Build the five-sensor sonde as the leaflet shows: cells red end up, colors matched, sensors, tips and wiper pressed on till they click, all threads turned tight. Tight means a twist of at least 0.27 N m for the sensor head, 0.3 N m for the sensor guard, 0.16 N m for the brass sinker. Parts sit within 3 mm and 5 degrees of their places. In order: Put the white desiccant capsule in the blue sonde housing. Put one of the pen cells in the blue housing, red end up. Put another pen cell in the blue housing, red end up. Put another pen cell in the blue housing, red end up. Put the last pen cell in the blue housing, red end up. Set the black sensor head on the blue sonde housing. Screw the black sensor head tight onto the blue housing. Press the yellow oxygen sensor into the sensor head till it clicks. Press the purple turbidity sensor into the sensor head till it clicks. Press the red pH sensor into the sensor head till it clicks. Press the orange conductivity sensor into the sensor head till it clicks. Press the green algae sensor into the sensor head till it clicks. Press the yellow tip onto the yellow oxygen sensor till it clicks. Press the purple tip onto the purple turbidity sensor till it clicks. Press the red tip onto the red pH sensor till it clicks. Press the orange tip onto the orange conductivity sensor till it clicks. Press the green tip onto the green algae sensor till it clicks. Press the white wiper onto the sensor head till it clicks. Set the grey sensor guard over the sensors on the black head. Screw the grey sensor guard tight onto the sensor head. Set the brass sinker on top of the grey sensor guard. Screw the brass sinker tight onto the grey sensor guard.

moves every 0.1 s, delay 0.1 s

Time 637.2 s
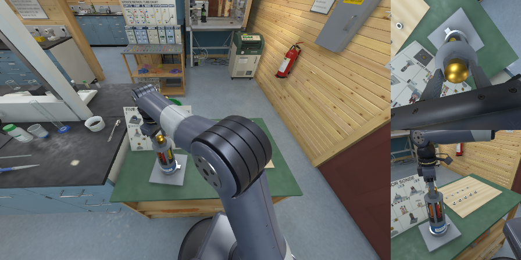C548 R458618339500600500457500410051e513543276 E533549

R501499499500451500500
R501499499500449500500
R501499499500448500500
R501499499499448500500
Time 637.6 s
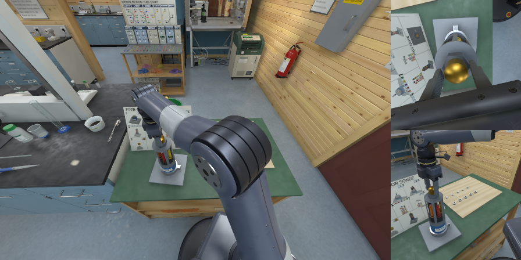C548 R458619339500600500525500403051e513543276 E533549

R501499500499449500500
R501500500500450500500
R501500499500450500500
R501499499500449500500
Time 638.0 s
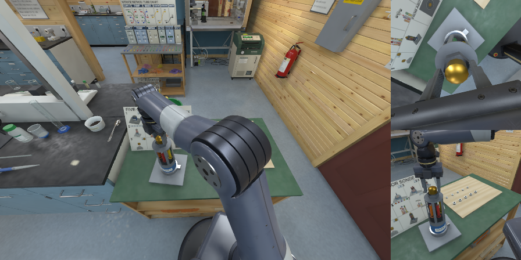C548 R458619339500600500586500449051e513543276 E533549

R501499499500449500500
R501499499500449500500
R501499499499448500500
R501499500499448500500
